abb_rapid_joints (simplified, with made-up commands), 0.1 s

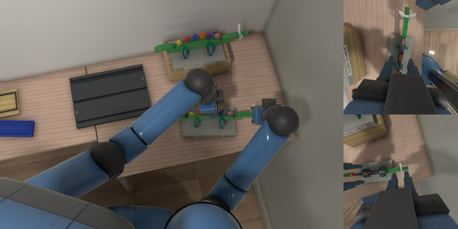R joints 35 11 115 18 -107 -35, 488 -427 187, 42 5 -90, 13 -99 0, 20. L joints -46 45 56 11 -88 -40, 500 -285 158, 2 -29 -96, -100 -6 -1, 40. Torso joints 711. Base. Camera 79 -159 1336, 32 1 -95, 5 -100 1
T_ROB_R: MoveAbsJ [35.4,11.4,115.5,17.5,-106.9,-34.9], v10, fine, tool0;
T_ROB_R: g_MoveTo 20.4;
T_ROB_L: MoveAbsJ [-46.4,45.1,56.3,10.5,-88.1,-39.5], v10, fine, tool0;
T_ROB_L: g_MoveTo 40.1;
Set_torso [711.5];
Set_base [0.0,0.0,0.0];

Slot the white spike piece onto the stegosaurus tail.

T_ROB_R: MoveAbsJ [35.6,11.7,116.3,17.7,-107.9,-34.6], v60, fine, tool0;
T_ROB_L: MoveAbsJ [-46.4,45.6,57.6,10.6,-90.0,-39.2], v150, fine, tool0;
Set_base [0.1,0.0,0.0];
